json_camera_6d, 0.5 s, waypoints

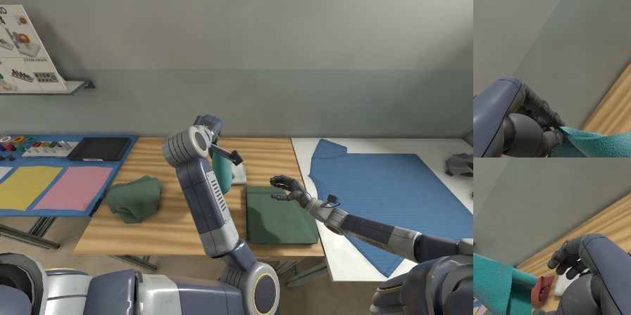R 146 119 661, -99 -1 13, 10 -75 65, 55, tips 15 12 124, 21 82 125, 4 82 125, -12 82 121, -28 84 110. L -76 -61 561, -13 27 95, -32 90 -30, 0, tips 16 -38 125, 21 -50 126, 2 -47 125, -13 -47 122, -28 -49 109. Base. Head 0 49. Camera 887, 0 -66 -75
{"right": {"position": [0.146, 0.119, 0.661], "rotation": [-0.094, -0.661, -0.744, 0.096, -0.750, 0.654], "gripper": 0.055, "thumb": [0.015, 0.012, 0.124], "index": [0.021, 0.082, 0.125], "middle": [0.004, 0.082, 0.125], "ring": [-0.012, 0.082, 0.121], "little": [-0.028, 0.084, 0.110]}, "left": {"position": [-0.076, -0.061, 0.561], "rotation": [0.937, 0.349, 0.034, -0.324, 0.899, -0.295], "gripper": 0.000, "thumb": [0.016, -0.038, 0.125], "index": [0.021, -0.050, 0.126], "middle": [0.002, -0.047, 0.125], "ring": [-0.013, -0.047, 0.122], "little": [-0.028, -0.049, 0.109]}, "base": [0.000, 0.000, 0.000], "head": [0.002, 0.852]}

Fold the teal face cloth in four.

{"right": {"position": [0.146, 0.119, 0.661], "rotation": [-0.094, -0.661, -0.744, 0.095, -0.750, 0.654], "gripper": 0.055, "thumb": [0.015, 0.012, 0.124], "index": [0.021, 0.082, 0.125], "middle": [0.004, 0.082, 0.125], "ring": [-0.012, 0.082, 0.121], "little": [-0.027, 0.083, 0.110]}, "left": {"position": [-0.076, -0.059, 0.557], "rotation": [0.853, 0.512, -0.099, -0.520, 0.818, -0.247], "gripper": 0.000, "thumb": [0.020, -0.075, 0.105], "index": [0.018, -0.028, 0.114], "middle": [0.005, -0.037, 0.120], "ring": [-0.013, -0.048, 0.122], "little": [-0.028, -0.049, 0.109]}, "base": [0.000, 0.000, 0.000], "head": [0.001, 0.852]}
